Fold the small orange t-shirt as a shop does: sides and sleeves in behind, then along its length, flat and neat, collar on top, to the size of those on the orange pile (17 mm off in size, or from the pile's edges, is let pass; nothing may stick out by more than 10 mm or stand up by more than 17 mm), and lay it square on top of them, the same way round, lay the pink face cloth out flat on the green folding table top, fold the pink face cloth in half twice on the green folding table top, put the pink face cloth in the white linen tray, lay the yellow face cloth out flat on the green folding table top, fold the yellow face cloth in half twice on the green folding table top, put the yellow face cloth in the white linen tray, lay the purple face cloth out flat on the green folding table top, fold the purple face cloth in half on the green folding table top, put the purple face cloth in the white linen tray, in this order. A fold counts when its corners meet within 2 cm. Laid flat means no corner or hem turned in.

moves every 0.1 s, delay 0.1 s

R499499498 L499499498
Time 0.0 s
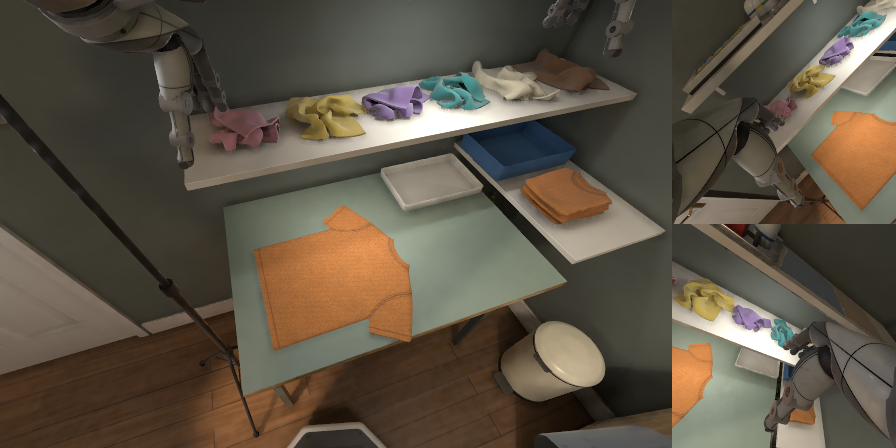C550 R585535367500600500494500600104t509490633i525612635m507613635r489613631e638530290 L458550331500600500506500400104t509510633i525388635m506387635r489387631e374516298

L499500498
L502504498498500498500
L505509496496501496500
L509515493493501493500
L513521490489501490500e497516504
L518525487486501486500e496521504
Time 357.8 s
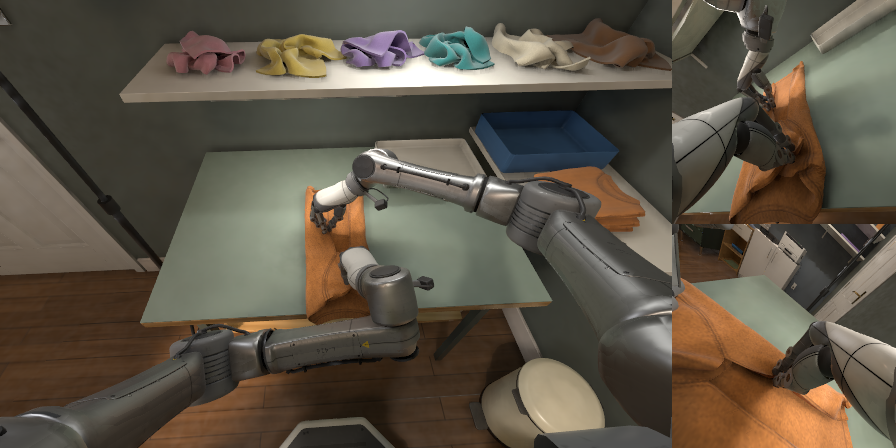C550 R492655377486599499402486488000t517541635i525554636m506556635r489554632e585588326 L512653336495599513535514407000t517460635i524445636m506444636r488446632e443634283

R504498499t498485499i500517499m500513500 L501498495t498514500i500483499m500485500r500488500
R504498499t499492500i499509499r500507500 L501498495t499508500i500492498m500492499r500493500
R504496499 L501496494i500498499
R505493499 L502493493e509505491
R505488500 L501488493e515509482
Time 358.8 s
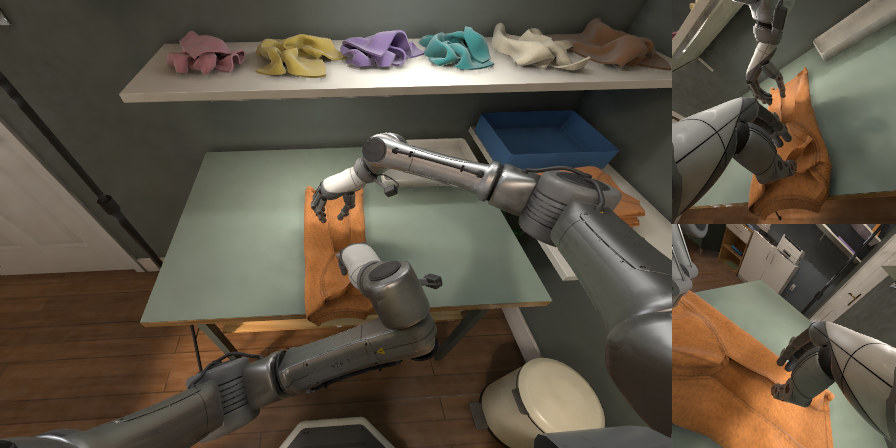C550 R496646381486599499402486488029t515528634i524573635m506573635r489574632e588583327 L511643332495599513535513407029t515472634i525427635m507427635r488426632e453639271

hold
hold
hold
hold
hold
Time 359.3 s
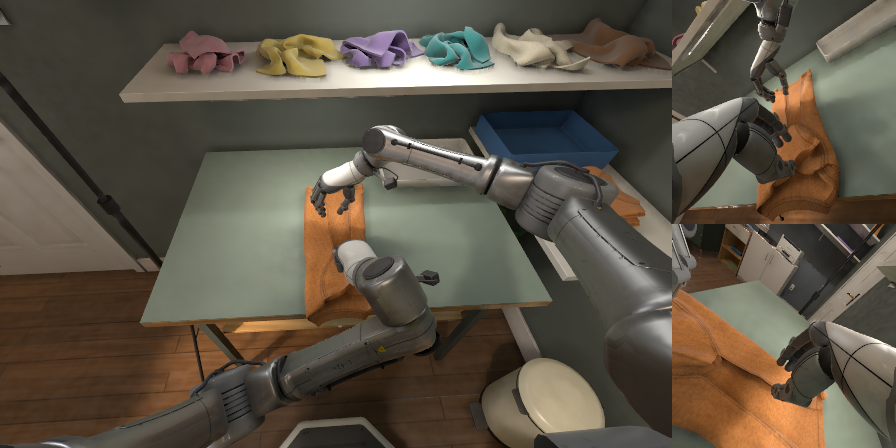C550 R496644383486599499402486488029t515528634i524573635m506573635r489574632e587582328 L510641332495599513535514407029t515472634i525427635m507427635r488426632e454639269

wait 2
R496499508502504500500t501504500i500497500m500497500r500496500 L492501498502502501500e487500505
R492500519504510500500t501505500i500495500m500496500r500495500 L485502498503504501500e474502504
R489501528505514499500i500495500m500496500 L476504498505507501500e465504499
R489501533505515499500t500504499i500498499m500499500 L471506497506508502500e457505494
R489501533505513499500t500501500i500499500m500499500 L468507497507509502500e451503492
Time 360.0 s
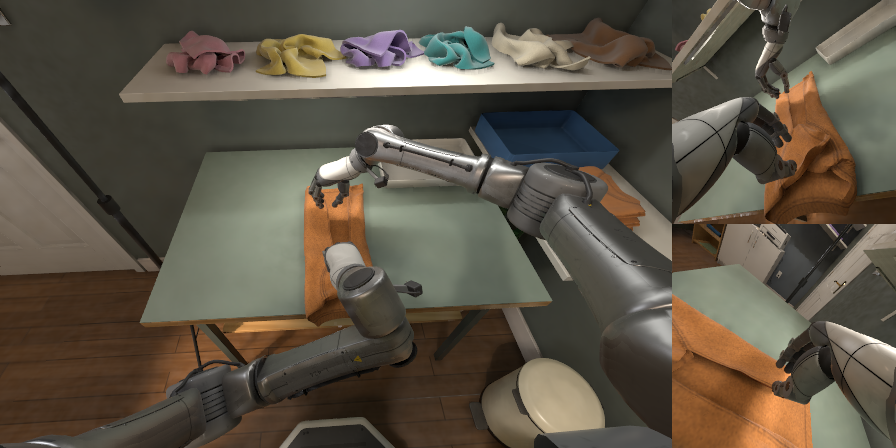C550 R493645393487599506401487503020t516533634i524569635m506569635r489569632e584581329 L502642332494598519528520406029t515472634i525427635m507427635r488426632e444640269

R490503532504510500500t500502500i500499500 L467507497508509501500e446500489
R491505531503505500500t500506498i500496499m500498499 L463508497509510501500e439497485
R492508530502502500500t500499500i501500500m500499500 L461509497510511501500e434492483
R494513523 L465508497509509501500e442489484
R496517515i500502501 L474506497507507501500
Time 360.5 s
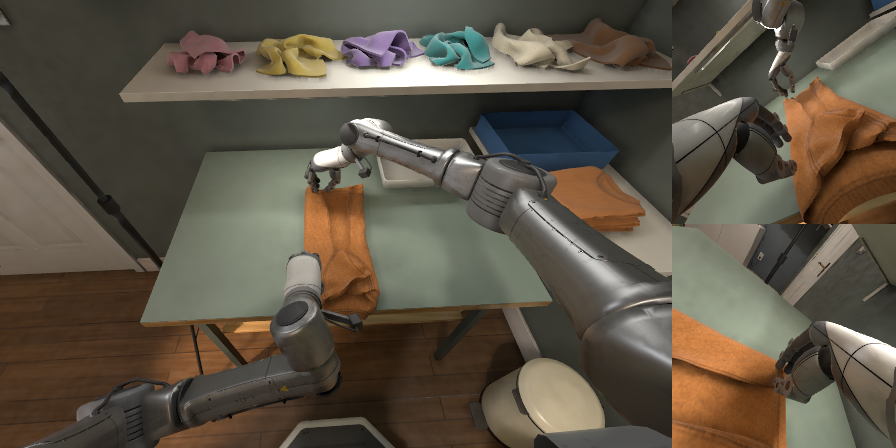C550 R489648409488599511402487514014t516537633i525566635m506568635r489569632e567582332 L485646331496594535511535407029t515472634i525427635m507427635r488426632e413640262

R499518507 L487502498
R501517500 L497501499501501500500
R502510498
hold
hold
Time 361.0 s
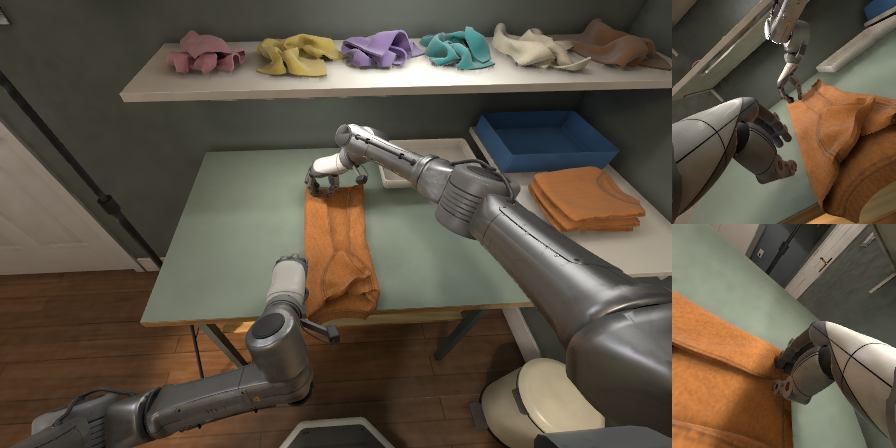C550 R488656413488599511402487514018t516533634i525568636m506568635r489569632e555584332 L479648331498591541504541409029t515472634i525427635m507427635r488426632e402637258

hold
hold
hold
Rt500500501 L501499500
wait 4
Rt501505500i500496500m500497501r500496500
R500499499t501506500i500494500m500496501r500494500
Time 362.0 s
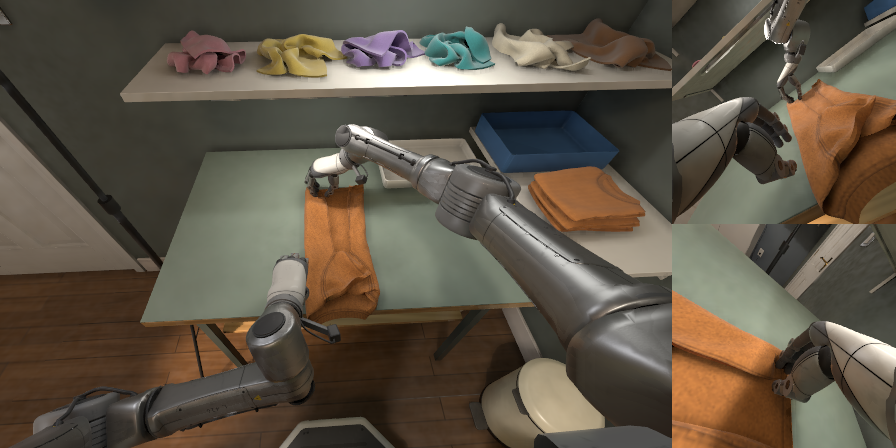C550 R488656414489599512402487514018t516534635i525568636m506568635r489569632e556584332 L479648331498591541505541409029t515472634i525427635m507427635r488426632e402637258

R500499499500500500500t501507500i500494500m500495500r500494500
Rt501507499i500494499m500494499r500494500
R500498498t501507499i500494499m500494499r500494500
Rt501506500i500494500m500495500r500494500 L501499499
R500498497m500495500r500494500
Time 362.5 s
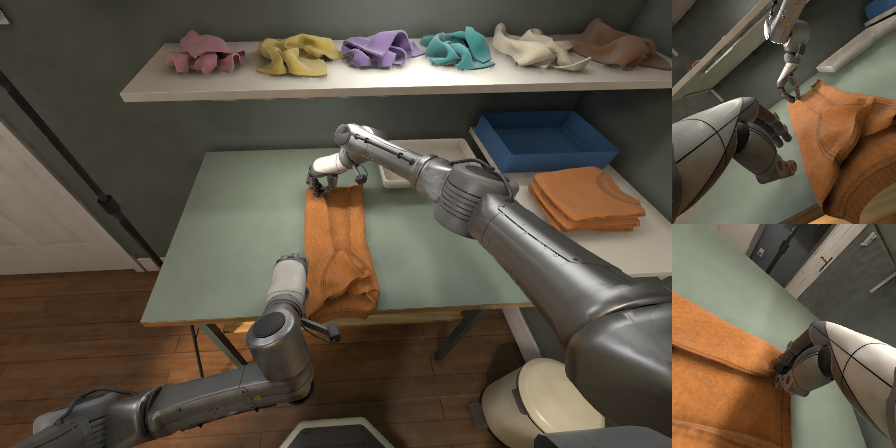C550 R488656414489599511402487514002t517542635i525560635m506560635r489560632e555584332 L479648331498591541505541409029t515472634i525427635m507427635r488426632e402637258

Rt501506500i500494500m500495500r500494499
Rt501507499i500493498m500495500
Ri499495499m500499500r500497500
Rt501511497i498493498m500498499
Rt502517495i497490497m500497498
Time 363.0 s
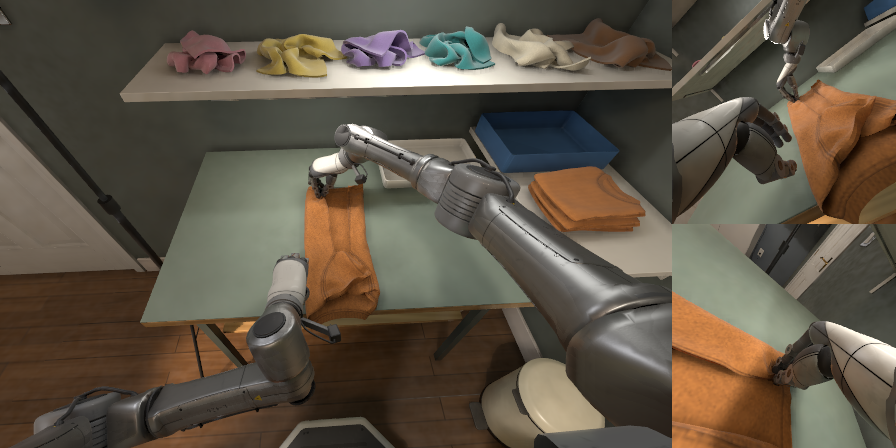C550 R487656414489599512402487514000t517544636i526556636m506554636r489552631e555584332 L479648331498591541505541409029t515472634i525427635m507427635r488426632e402637258

Rt502520493i497488496m500496498
Rt502519493
Rt502518493
Rt502518494m499496498
Rt502518494
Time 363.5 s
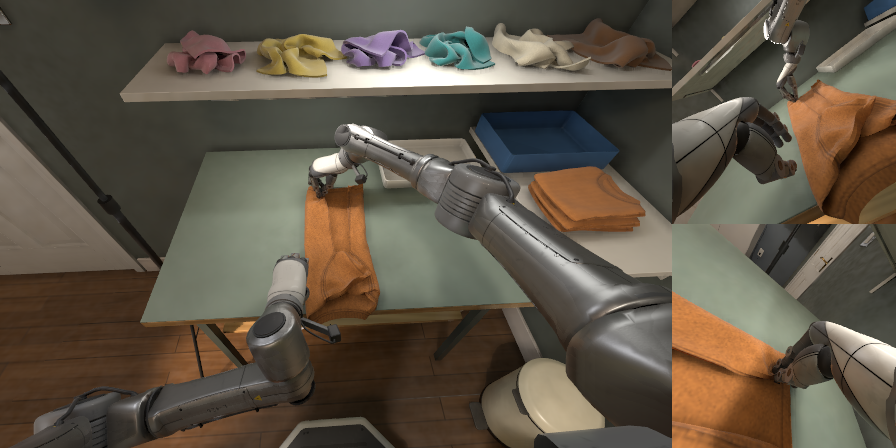C550 R487656414489599511402487514000t518547635i526556636m507554635r489551632e555584332 L479648331498591541505541409029t515472634i525427635m507427635r488426632e402637258

Rt502518494
Rt502518493m500496498
R502498497t502518493
Rt502518494
Rt502517494
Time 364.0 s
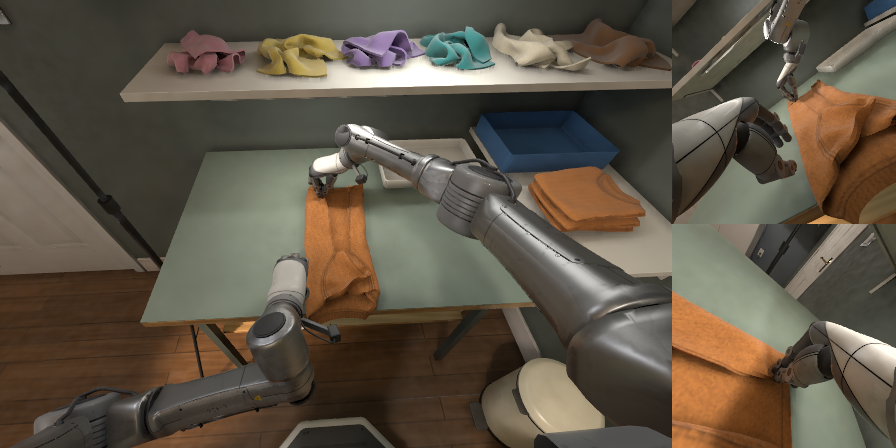C550 R488656413489599512402487514000t518548635i526555636m506553635r489551632e556584332 L479648331498591541505541409029t515472634i525427635m507427635r488426632e402637258

Rt502517494
Rt502517494
Rt502517494
R502496498t502517494
R503494499t502517494
R503493499t502517494
R503493498t502517494
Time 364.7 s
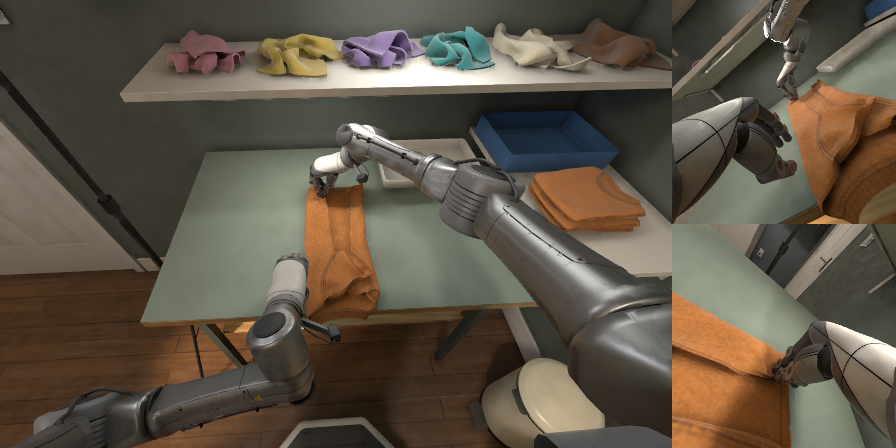C550 R488655413489599511402487515000t518548635i526555636m506553635r489551632e557584332 L479648331498591541505541409029t515472634i525427635m507427635r488426632e402637258

R504493498t502517494
R504493499t502517494
Rt502517494
R501497498t502517494
Rt502517494
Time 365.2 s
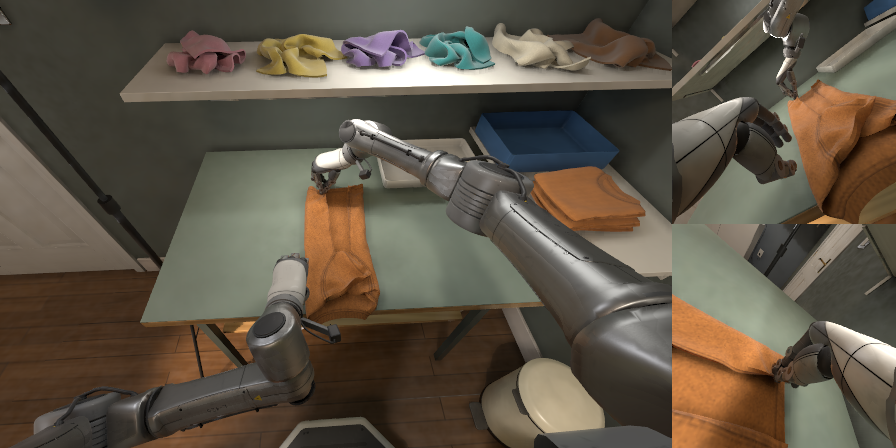C550 R490652414489599512402487514000t518548635i526555636m506553635r489551632e560583332 L479648331498591541505541409029t515472634i525427635m507427635r488426632e402637258

Rt502517494
Rt502517494
R502498499t502517494
R504498499t502517494
R507497500t502517494
R509498500t502517494
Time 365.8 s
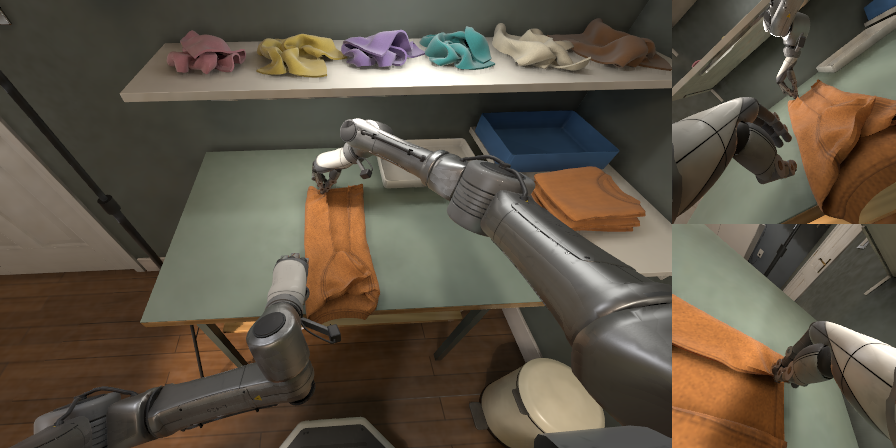C550 R491652414489599512402487514000t518548635i526555636m506553635r489551632e561583332 L479648331498591541505541409029t515472634i525427635m507427635r488426632e402637258

R509499499t502517494
R508500499t502517494
R507501499t502517494
R506503499t502517494
R505503499t502517494
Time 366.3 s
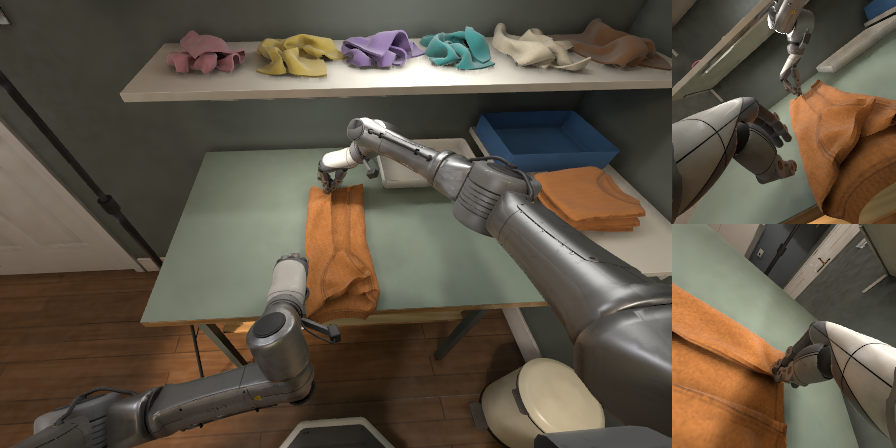C550 R495652415489599512402487514000t518548635i526555636m506553635r489551632e563583332 L479648331498591541505541409029t515472634i525427635m507427635r488426632e402637258

R503502499t502517494
Rt502517494
Rt502517494
Rt502517494
Rt502517494
Rt502517494
R500500498t502517494
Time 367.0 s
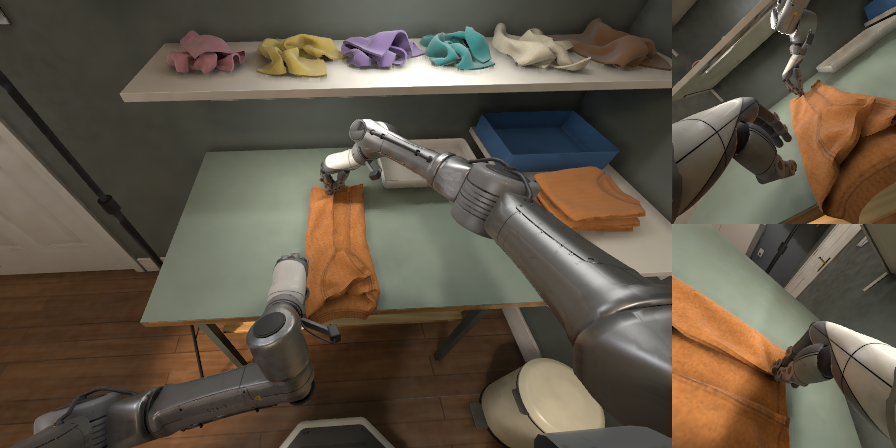C550 R496654415489599511402487514000t518548635i526555636m506553635r489551632e562584332 L479648331498591541505541409029t515472634i525427635m507427635r488426632e402637258

R499501498t502517494
R498501498t502517494
R498501498t502517494
Rt502517494
Rt502517494
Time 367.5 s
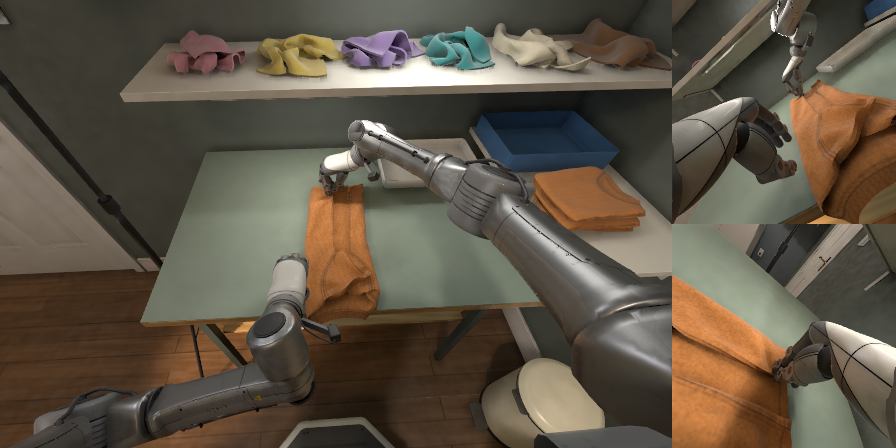C550 R495655415489599511402487514000t518548635i526555636m506553635r489551632e561584332 L479648331498591541505541409029t515472634i525427635m507427635r488426632e402637258

Rt502517494
Rt502517494
Rt502517494
R501498499t501512495i497493497m500499499r500503500
R503498499t499499498i499503499m500508500r500512501
R503497498t498487499i500512500m500515500r500516501
R504497498t497483499i500514499m500512500r500515500
R504497498t498486500m500510501r500509499e499495502
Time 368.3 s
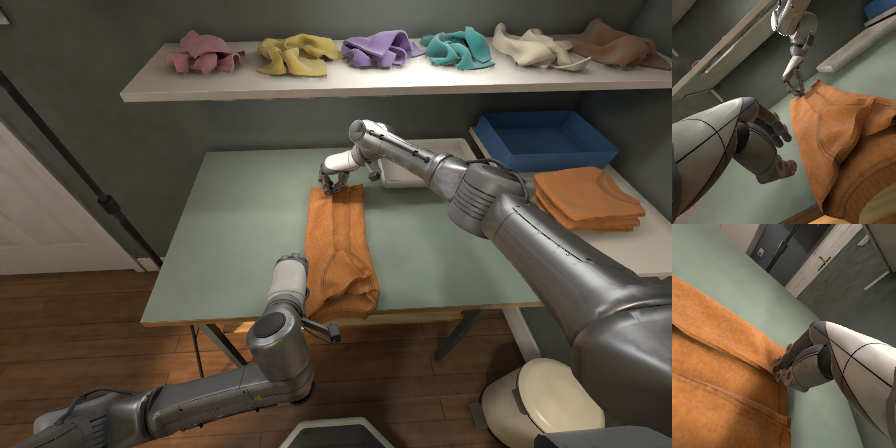C550 R496655415489599511402487514000t518545634i525559636m506561635r489562632e561584332 L479648331498591541505541409029t515472634i525427635m507427635r488426632e402637258

R504497498e499495502
R504493499m500503500e501497501
R505490498r500501500
R505485496
R506482495
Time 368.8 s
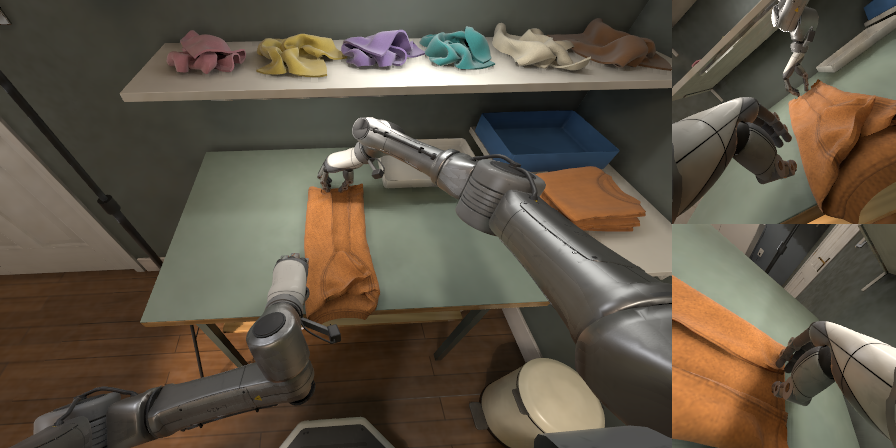C550 R498652415489599512402487514023t515531634i525570635m506571635r489571631e565582332 L479648331498591540505541409029t515472634i525427635m507427635r488426632e402637258

R505486495
hold
hold
hold
hold
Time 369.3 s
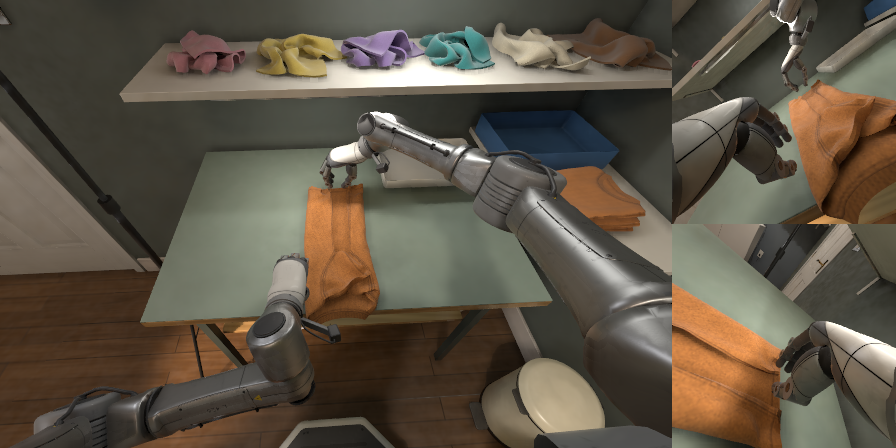C550 R500648414489599512402487514023t515531634i525570635m506571635r489571631e570581332 L479648331498591541505541409029t515472634i525427635m507427635r488426632e402637258

hold
R503494494500503501500
R506490490501507502500
R509487485502510504500
R511485481501512505500
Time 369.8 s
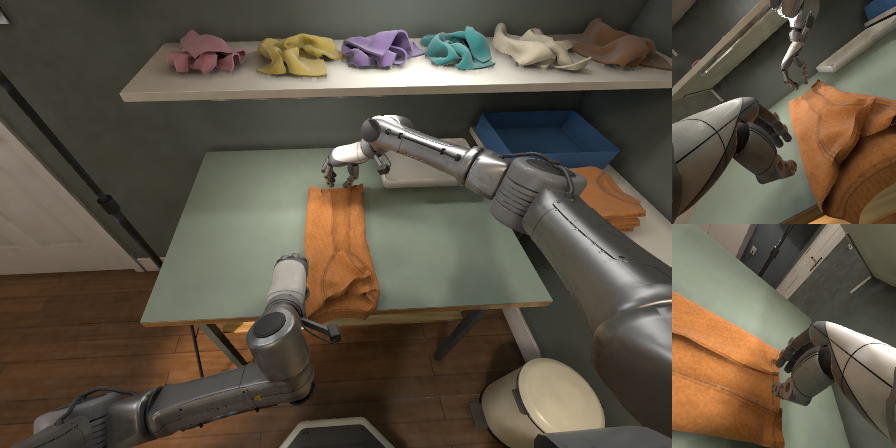C550 R501646412488599513403486519023t515531634i525570635m506571635r489571631e577581331 L479648331498591540505541409029t515472634i525427635m507427635r488426632e402637258

R511487479501513505500
R511491477501513505500e536499486
R510495476500513505500
R511499475500514504500
R511501474500514504500
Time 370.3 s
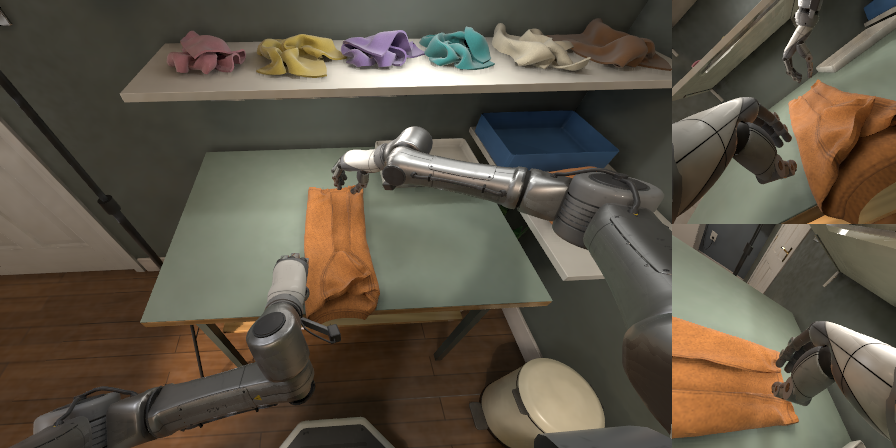C550 R507640402484597518412478542023t515531634i525570635m506571635r489571631e599581323 L479648331498591540505541409029t515472634i525427635m507427635r488426632e402637258

R512500473500514504500
R513501473500514503500
R513501473500514503500
R513501471499514503500
R512501470499514503500
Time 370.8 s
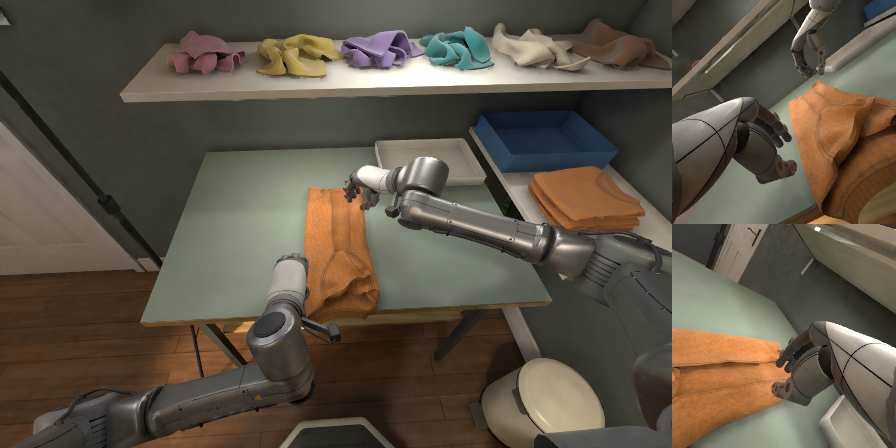C550 R513640388483596522428472564023t515531634i525570635m506571635r489571631e610598307 L479648332498591540505541409029t515472634i525427635m507427635r488426632e402637259

R511502470500514503500
R510502470500514502500
R508502469500514502500
R507502468500514501500
R507504467501514501500
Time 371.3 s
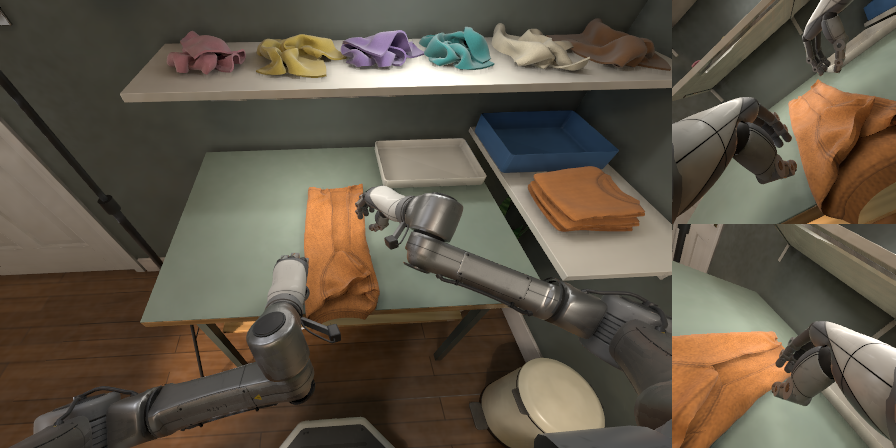C550 R519640371483595526449469580023t515531634i525570635m506571635r489571631e613614289 L479648332498591540505541409029t515472634i525427635m507427635r488426632e402637259

R506505466501514501500e492526467
R505506464502514500500e489525466
R505508463502514500500e486526463
R504509463503514500500e483527460
R504510462503515499500e481525459
